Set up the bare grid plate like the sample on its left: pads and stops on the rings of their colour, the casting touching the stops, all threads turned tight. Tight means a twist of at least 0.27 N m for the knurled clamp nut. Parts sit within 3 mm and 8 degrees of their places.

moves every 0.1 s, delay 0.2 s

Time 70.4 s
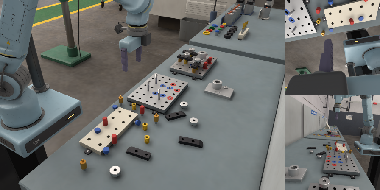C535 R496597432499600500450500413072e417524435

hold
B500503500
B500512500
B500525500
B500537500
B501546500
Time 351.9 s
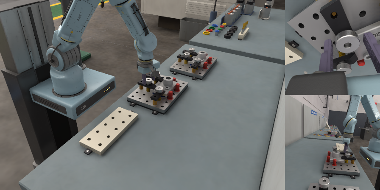C535 R502653488499600500566501575048e462534464

R507501502500468500500
R504501503500482500500
hold
hold
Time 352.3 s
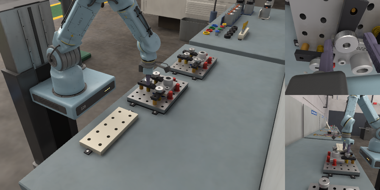C535 R506653487500600500507500600048e464538457

hold
R500500500500500500460
R500500500500500500460
R500500500500500500460
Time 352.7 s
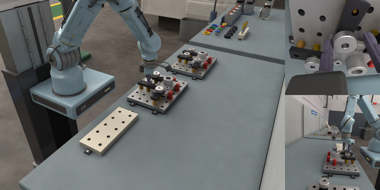C535 R506653487500600500502500600048e464538456

R500500499500500500464
hold
hold
R499500499500506500500
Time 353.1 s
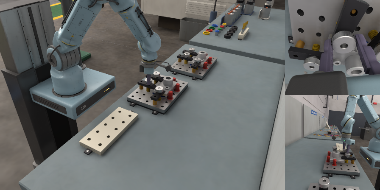C535 R506653488500600500501500600035e464538457

R497500500500517500500
R495500501501530500500
R494501502501543500500
R493501504501551500500
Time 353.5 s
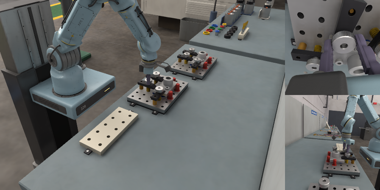C535 R506653488500600500513500599035e464538458

R494501506501554500500
R495501507501555500500
R497502508500556500500
R498502509500557500500
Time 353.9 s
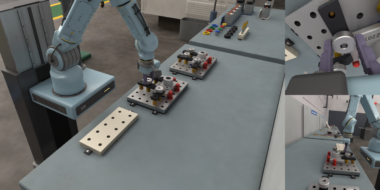C535 R503653489500600500576500565035e463534466

R501502509500556500500
R503502509501555500500
R504502509501555500500
R506502508500556500500
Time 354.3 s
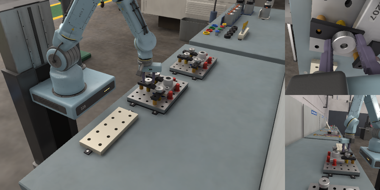C535 R502653492500600500599500486035e463532476

R508502507500555500500
R509501505501556500500
R510501503501556500500
R510501501501555500500
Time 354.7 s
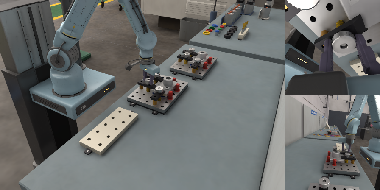C535 R503653495500600500564500423035e463531485

R510501499501556500500
R509501497501556500500
R508501494501556500500
R506501493501556500500
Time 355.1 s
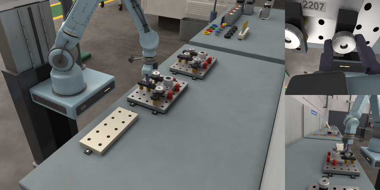C535 R507653496500600500473500404035e465532494

R503501491501556500500e504504517
R501501491501556500500
R499501491501556500500
R497502492501556500500
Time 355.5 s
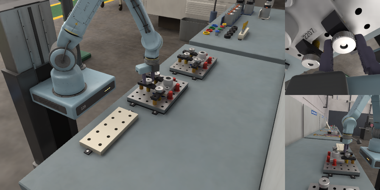C535 R510653494500600500410500457035e466533501

R495502493500556501500
R493502494500557501500
R492502495500557501500
R491502497500557501500
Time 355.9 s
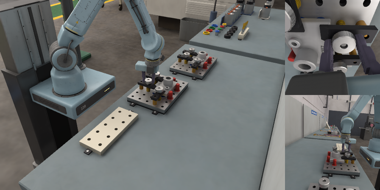C535 R510653491500600500408500539035e467535509

R491502499500557501500
R491502501501558500500
R491502503500557500500
R491501504500553501500
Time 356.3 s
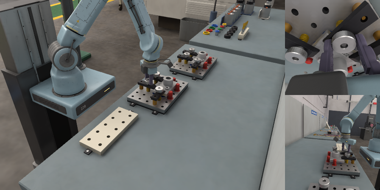C535 R508653488499600500469500595036e467538518

R493501503501542500500
R494501503500528500500
R496501502500514500500
hold
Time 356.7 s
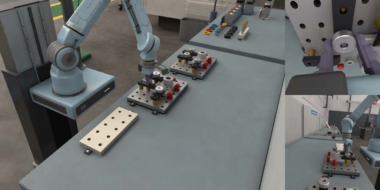C535 R505653488500600500542500591036e467542528

hold
R500501500500501501515
hold
hold
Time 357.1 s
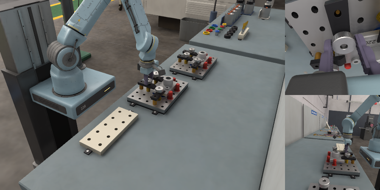C535 R504653488500600500552500585035e467543530

hold
hold
R499493499
R498483498
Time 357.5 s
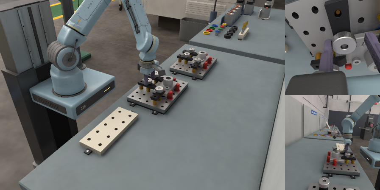C535 R504653488499600500553501585050e467544530

R498468498
R500457499
R500458499
R500467499500500500500
